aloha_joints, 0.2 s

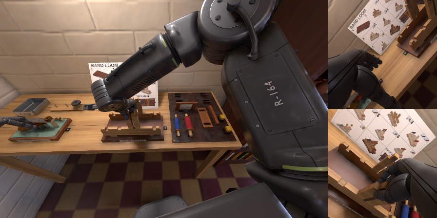R joints 127 -1 -121 103 90 -66 113, 470 59 177, -7 1 -100, 97 -23 -7, 9, tips 12 29 105, 19 51 103, 3 51 101, -8 34 55, -18 33 49. L joints 131 100 -109 122 96 -74 0, 401 381 236, 0 0 -100, -91 42 0, 81, tips 13 10 103, 18 -89 104, 3 -90 105, -11 -90 102, -24 -88 86. Torso joints 698. Base. Head -14 46. Camera 130 -18 541, 67 -17 -72, -25 -97 0
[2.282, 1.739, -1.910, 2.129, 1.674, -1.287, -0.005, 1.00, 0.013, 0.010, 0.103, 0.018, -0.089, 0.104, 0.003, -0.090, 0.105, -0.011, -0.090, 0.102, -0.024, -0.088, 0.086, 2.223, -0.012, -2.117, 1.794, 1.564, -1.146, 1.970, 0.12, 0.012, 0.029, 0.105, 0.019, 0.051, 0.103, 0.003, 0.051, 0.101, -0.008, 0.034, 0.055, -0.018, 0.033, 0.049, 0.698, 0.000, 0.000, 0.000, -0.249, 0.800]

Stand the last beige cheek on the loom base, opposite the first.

[2.282, 1.736, -1.910, 2.126, 1.675, -1.288, -0.005, 1.00, 0.013, 0.010, 0.103, 0.018, -0.089, 0.104, 0.003, -0.090, 0.105, -0.011, -0.090, 0.102, -0.024, -0.088, 0.086, 2.180, -0.021, -2.121, 1.789, 1.526, -1.158, 1.990, 0.00, 0.012, 0.042, 0.101, 0.018, 0.046, 0.102, 0.003, 0.046, 0.099, -0.008, 0.034, 0.055, -0.018, 0.033, 0.049, 0.697, 0.000, 0.000, 0.000, -0.248, 0.800]
